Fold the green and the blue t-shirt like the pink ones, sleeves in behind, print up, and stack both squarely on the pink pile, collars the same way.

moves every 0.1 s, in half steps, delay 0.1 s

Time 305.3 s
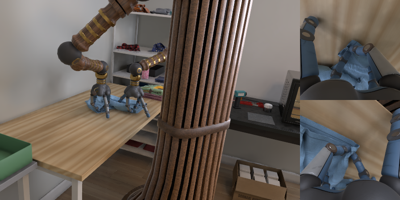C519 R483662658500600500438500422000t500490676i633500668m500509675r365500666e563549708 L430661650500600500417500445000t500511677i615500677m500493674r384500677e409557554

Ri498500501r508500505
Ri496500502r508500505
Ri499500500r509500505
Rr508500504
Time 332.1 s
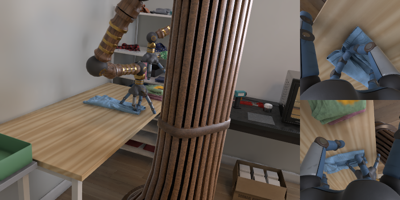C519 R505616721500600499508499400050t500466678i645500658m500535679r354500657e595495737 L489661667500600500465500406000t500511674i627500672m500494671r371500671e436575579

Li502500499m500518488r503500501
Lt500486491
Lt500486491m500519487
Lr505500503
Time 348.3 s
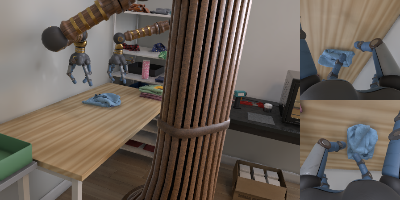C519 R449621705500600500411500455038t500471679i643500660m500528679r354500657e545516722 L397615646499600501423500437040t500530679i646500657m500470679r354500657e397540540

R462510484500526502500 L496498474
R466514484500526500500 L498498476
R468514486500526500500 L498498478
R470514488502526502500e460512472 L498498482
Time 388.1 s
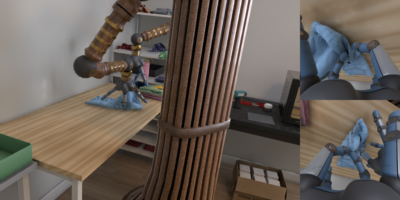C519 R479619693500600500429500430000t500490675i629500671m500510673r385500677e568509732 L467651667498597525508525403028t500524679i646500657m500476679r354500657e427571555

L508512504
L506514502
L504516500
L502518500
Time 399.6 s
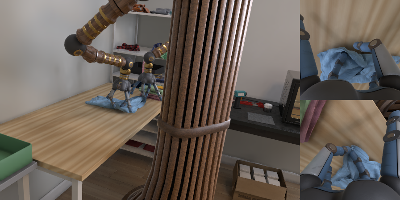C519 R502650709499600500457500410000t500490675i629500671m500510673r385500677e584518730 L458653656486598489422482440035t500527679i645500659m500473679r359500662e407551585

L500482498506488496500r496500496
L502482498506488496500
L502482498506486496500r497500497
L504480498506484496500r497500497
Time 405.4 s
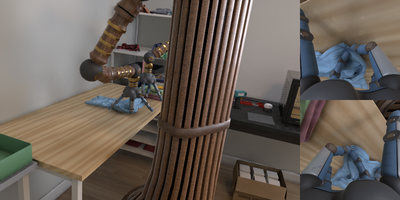C519 R502650709499600500457500410000t500490675i629500671m500510673r385500677e584518730 L480661656499599512513512402012t500517677i640500663m500485677r358500661e434575556

Lt500488494i492500506m500517490r507500505
Lt500507504i504500496m500490506r492500493
Lt500503502i502500498m500496503r491500493
Lt500498499i497500502m500502499r494500495
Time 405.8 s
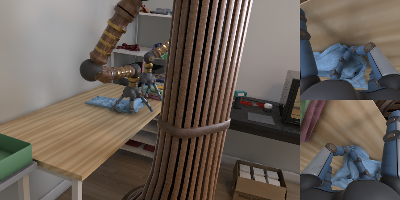C519 R502650709499600500457500410000t500490675i629500671m500510673r385500677e584518730 L480661656499599512513512402000t500510674i638500664m500495671r367500668e434575556

Li492500506r503500502
Lt500491495m500512493r508500506
Li492500505r508500506
L500498500t500488493i492500505m500516489r508500505
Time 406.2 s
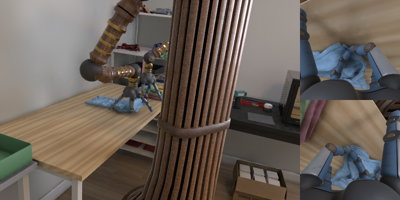C519 R502650709499600500457500410000t500490675i629500671m500510673r385500677e584518730 L480661656499599512513512402000t500510674i635500666m500494672r363500665e434575556

Lt500488492i492500505m500517488r508500505
Lt500487492i492500505r507500504
L502500500i491500505m500518487r508500504
Lt500487491i491500504r507500504
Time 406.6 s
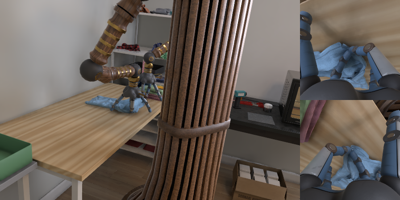C519 R502650709499600500457500410000t500490675i629500671m500510673r385500677e584518730 L480661656499599512513512402000t500509674i626500672m500496671r373500672e434575556

Li493500504r506500503
Li495500502r506500503
Lr504500502
Lr504500501
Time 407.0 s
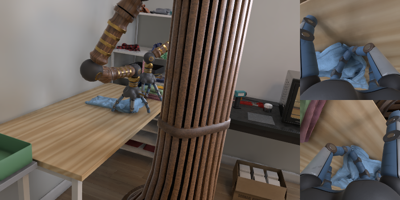C519 R502650709499600500457500410000t500490675i629500671m500510673r385500677e584518730 L480661657499599512513512402000t500509674i617500676m500496672r381500676e434576557

hold
L500498498
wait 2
L500496498498504500500
R500498498 L500490496498508502500
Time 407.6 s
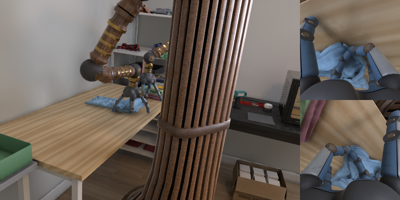C519 R502650709499600500457500410000t500490675i629500671m500510673r385500677e584518730 L480661657499599512513512402000t500509674i615500677m500496672r385500677e434575557

R500498496 L500488496498510502500
L502488496498512500500
R500498496 L502486496498512500500
R502496496 L500486494498512500500
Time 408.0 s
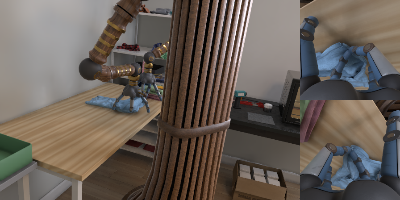C519 R502650708499600500457500410000t500490675i629500671m500510673r385500677e584518730 L480659656499599510506510401000t500509674i615500677m500496672r385500677e432574558

R502496496 L500486494496514500500
R500498496 L500486494496514500500
R500498496 L500486492496514500500e494496508
R500498496 L500486492496514500500
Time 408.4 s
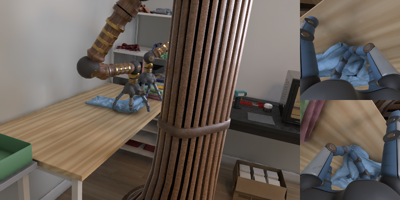C519 R502650708499600500457500410000t500490675i629500671m500510673r385500677e584518730 L480656655500600508495508400000t500509674i615500677m500496672r385500677e429573560

R502496494 L500486490496516502500
L500488488496516502500
R500498496 L500488488498516500500
R500498496 L498488488498514500500
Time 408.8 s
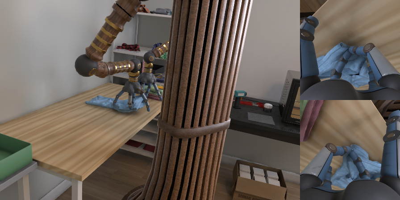C519 R502649707499600500457500410000t500490675i629500671m500510673r385500677e584518730 L480653653500600505483505402000t500509674i615500677m500496672r385500677e426571561

L498490486496514500500
R502498496 L498492486496514500500
R502498496 L500492486496514500500
R502496496 L500492486496514500500
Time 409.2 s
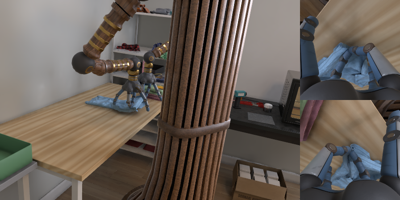C519 R502649707499600500457500410000t500490675i629500671m500510673r385500677e584518730 L479651651500600503472503404000t500509674i615500677m500496672r385500677e422568562

R500496496 L498492486498512502500
R500498496 L498492486498512502500
L500494488496510500500
L500496490498508500500
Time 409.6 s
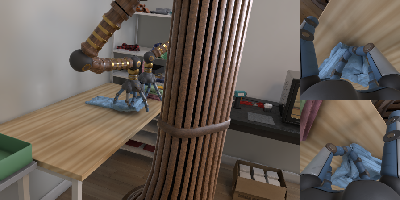C519 R502649706499600500457500410000t500490675i629500671m500510673r385500677e584518730 L479649648499600501462501407000t500509674i615500677m500496672r385500677e419566563

R502498498 L500498494498506500500
L500498496
L502498498500500500500
hold
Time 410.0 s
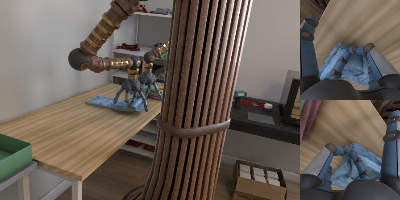C519 R502649706499600500457500410000t500490675i629500671m500510673r385500677e584518730 L479649647500600499458499409000t500509674i615500677m500496672r385500677e418565564

hold
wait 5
R500502498 L500502496504500498500
R502506496 L500504494508500496500
R502508496500498500500 L500506494510500496500
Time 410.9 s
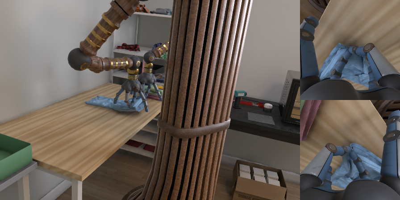C519 R502649706499600500457499410000t500490675i629500671m500510673r385500677e584518730 L479649647500600501459501409000t500509674i615500677m500496672r385500677e418565563

R502508496 L500508494512500494500
R504508496 L500510494514500494500
R504510496500498500500 L500510494514500494500
R504510496 L502510494514500494500
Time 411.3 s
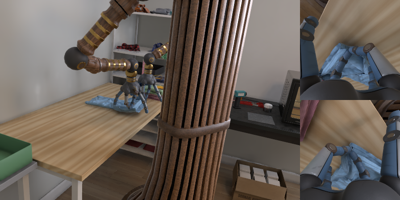C519 R503651705499600500458499409000t500490675i629500671m500510673r385500677e584520730 L479651646504599511459512410000t500509674i615500677m500496672r385500677e416563557

R504510494 L502510494514500492500
R502510494502498500500 L500508494514500492500
R502512496 L500508494514500494500
R502510496 L502508494512500494500
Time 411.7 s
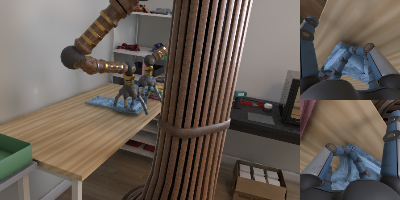C519 R503654705500600500459500409000t500490675i629500671m500510673r385500677e584521729 L479653645509597521460523411000t500509674i615500677m500496672r385500677e414561549

R504508496500498500500 L500508494512500494500
R504508496 L500508494510500494500
L502506494510500496500
R502496496 L502502496508500498500
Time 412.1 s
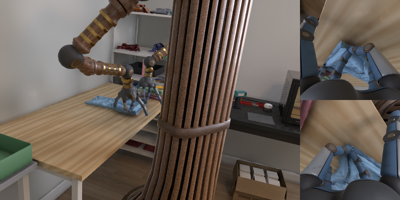C519 R504656704500600500460500408000t500490675i629500671m500510673r385500677e583523728 L479655645513595529461532414000t500509674i615500677m500496672r385500677e413559543

R502488494 L500500496506500498500
R502484492 L500500496506500496500
R502484492502498500500e492486506 L500500496506500496500
R502482490 L500500496506500498500
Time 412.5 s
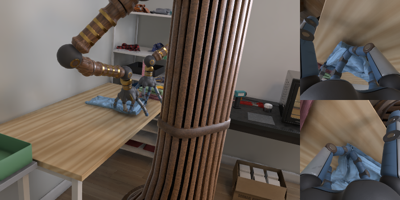C519 R504654703500600500460500408000t500490675i629500671m500510673r385500677e584522729 L480656644515593534462537415000t500509674i615500677m500496672r385500677e413558539

R502482488502500498500 L500500496508500496500
R504482488502500498500 L500500496508500496500
R502482486 L500500496506502498500
R502482484 L502500498504502498500
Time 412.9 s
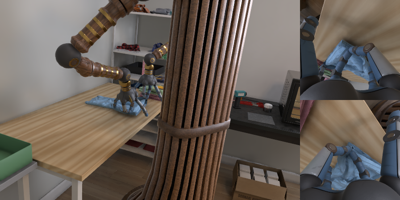C519 R504650701500600502461502408000t500490675i629500671m500510673r385500677e583519730 L479656644517590539463543418000t500509674i615500677m500496672r385500677e413557536

R502484482502500500500 L502500500504500498500
R502486478502498498500 L500498500t500506505i530500481m500490507r470500481
R502486474502498498500 Lt500504505i531500481m500493507r469500481
R500488472 L502498500t500502504
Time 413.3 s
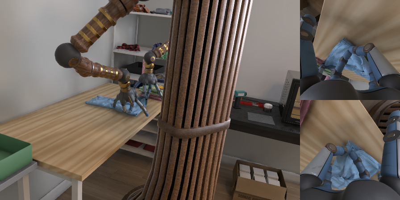C519 R504647697501600503462503408000t500490675i629500671m500510673r385500677e582518730 L479656644518589541463545419000t500511676i629500670m500494674r371500670e412556534

R500492472 Lt500497501m500499503
R500494470502498500500 Lt500495500m500503501
R500496478 Lt500495500m500505500
Lt500497499m500503498
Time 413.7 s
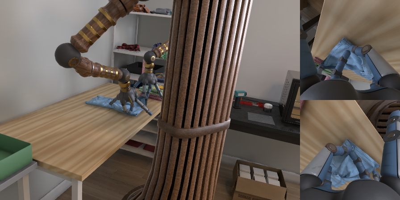C519 R504645691501600504463505407000t500490675i629500671m500510673r385500677e581519730 L479656644519589541463545419000t500509679i646500658m500490679r354500658e412556534

Lt500489494i496500503m500516490r503500502
Lt500484490i493500506m500524484r507500506
Lt500491495i492500506m500515492r508500506
R502498496 L502498498t500495496i495500504m500510494
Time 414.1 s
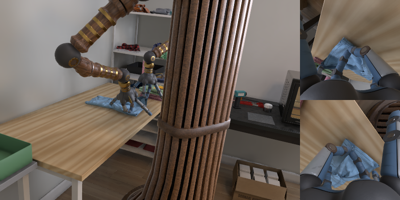C519 R504645690501600505463505407000t500490675i629500671m500509673r385500677e580519730 L479656644519589541463545419000t500507678i641500661m500493678r358500661e412556534

R500500490502500500500 L502496494498500500500t500503498i501500500m500500497r499500500
R500502486504500498500 L502494492496498502500t500517503i506500495m500487500r494500495e492496510
R500502484506498498500 L500492492t500516501i507500494m500480502r492500494
R500500484506498498500 L500492490496500502500t500515501m500482503
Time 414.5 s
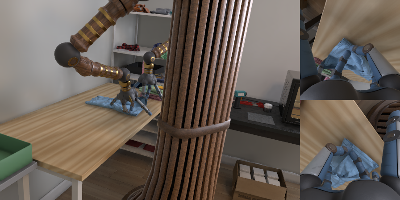C519 R504646688502600506463507407000t500490675i629500671m500509673r385500677e578520729 L480655643518590539463543418008t500516679i642500661m500488677r358500661e412556535

R498502480506498498500 L502492490496498502500t500506499m500490502
R498504480506498498500 L504490490496498502500
R500504480506500498500 L504490488496498502500
R500504480506500498500 L502492488494498502500
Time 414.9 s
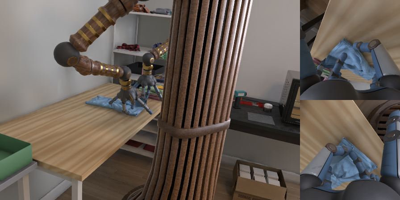C519 R503646685503599511464512407000t500490675i629500671m500509673r385500677e574522728 L479653641516592537463540416031t500526679i645500658m500475679r354500658e411555535

R498506478508498496500 L502492488494498502500t500499500m500501500
R498508480508498496500 L502490488494498504500
R498508480508498498500 L502490488
R498510480508498498500 L502492488496498502500
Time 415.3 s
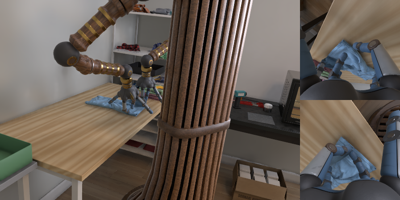C519 R503648681506598516466517408000t500490675i629500671m500509673r385500677e569525726 L479651639514593533464536414030t500525679i645500658m500475679r354500658e411555535

R498512482506498498500 L504494486494498502500
R500512484506498498500 L504492488494498502500
R500512484506498498500 L504492488494498502500
R500514488508498498500 L502494488494498504500e490496516
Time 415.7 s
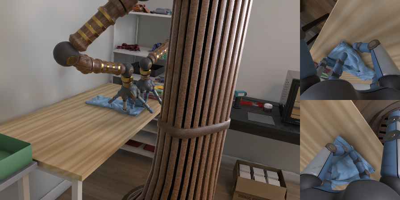C519 R502651677507597521467522408000t500490675i629500671m500509673r385500677e563529723 L479650636512595530465532412030t500525679i645500658m500476679r354500658e411555535

R500512490508500498500 L502496488e488492518
R500512492506500498500 L504494490496500502500e490494514
R500512492504498498500 L504494490496498502500e492496514
R500512492504498498500 L504496490496498502500e492496514
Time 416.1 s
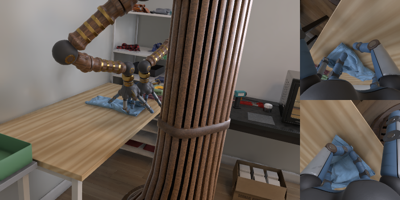C519 R502653675509596526468527409000t500490675i629500671m500509673r385500677e559532719 L480649633510596527465529411030t500525679i645500658m500476679r354500658e409554537

R500510496504500498500 L502496490496500502500e494496512
R502506498504500498500 L502496492e496496508
R502502498 L502498496498498500500
hold
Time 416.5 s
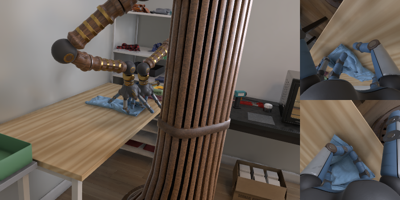C519 R501656674510595529469531410000t500490675i629500671m500509673r385500677e556534717 L480648631509596525466526410030t500525679i645500658m500476679r354500658e407553539

hold
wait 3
L504500500
hold
L504498500
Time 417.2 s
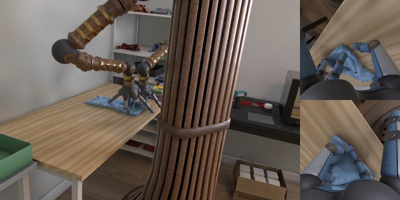C519 R501656674510595529469531410000t500490675i629500671m500509673r385500677e555534717 L480649632509597524466526409030t500525679i645500658m500476679r354500658e408553539

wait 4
R500500498
R496500498
R494502498
R494502500
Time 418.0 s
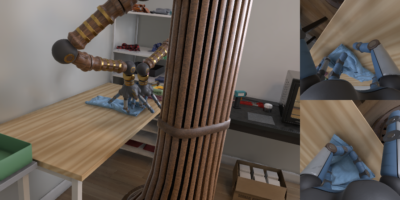C519 R501656674510595529469531410000t500490675i629500671m500509673r385500677e555534717 L480648632509597524466526409030t500525679i645500658m500476679r354500658e408553539

R494502500
R494502498
R494500498
R496500500
